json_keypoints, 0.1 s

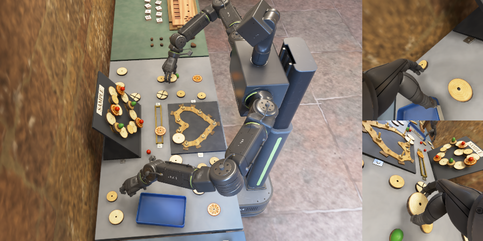R 390 -304 59, 1 -1 -100, 54 84 0, 55, tips 13 6 104, 20 74 105, 5 74 105, -8 34 48, -18 34 44. L 582 339 53, -1 -1 -100, -100 -6 1, 73, tips 13 3 104, 20 -82 105, 5 -82 105, -8 -34 55, -18 -32 50. Base. Camera 435 893 1259, -5 -60 -80, -100 8 1
{"right": {"points": [388.8, -303.3, 178.7, 369.5, -335.5, 58.8, 410.0, -272.6, 58.7], "thumb": [12.7, 6.1, 104.4], "index": [20.3, 73.6, 105.3], "middle": [5.3, 73.5, 105.2], "ring": [-8.1, 34.3, 48.3], "little": [-17.9, 33.8, 43.9]}, "left": {"points": [582.5, 340.0, 173.0, 535.5, 336.5, 53.3, 628.0, 341.7, 52.6], "thumb": [12.9, 3.2, 104.2], "index": [20.2, -81.8, 105.1], "middle": [5.0, -82.3, 105.3], "ring": [-8.1, -34.1, 55.1], "little": [-17.6, -32.4, 49.6]}, "base": [0.0, 0.0, 0.000]}

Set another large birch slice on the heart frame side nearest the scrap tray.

{"right": {"points": [340.1, -249.4, 178.2, 329.9, -278.5, 58.4, 350.4, -221.7, 58.1], "thumb": [13.6, 22.3, 103.3], "index": [19.0, 64.8, 105.1], "middle": [5.1, 65.6, 104.1], "ring": [-8.2, 34.9, 47.6], "little": [-17.9, 34.7, 43.0]}, "left": {"points": [627.6, 395.7, 172.2, 581.2, 394.1, 52.1, 674.1, 396.5, 52.2], "thumb": [12.7, 3.2, 104.2], "index": [20.1, -82.3, 105.0], "middle": [4.9, -82.4, 105.3], "ring": [-8.1, -34.2, 55.2], "little": [-17.4, -32.5, 49.0]}, "base": [-0.1, 0.0, 0.000]}
